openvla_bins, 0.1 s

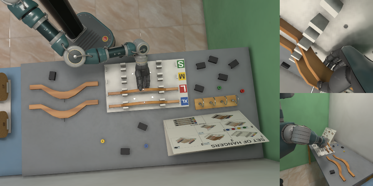R 3 -21 1275, 7 99 -11, 0 11 99, 39, tips 15 18 124, 21 73 125, 5 72 125, -13 72 122, -27 69 109. Base. Camera 2119, -1 -13 -99

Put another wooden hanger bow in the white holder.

128 128 128 128 128 128 110 128 127 128 128 129 128 128 129 128 128 129 128 128 129 128 128 128 128
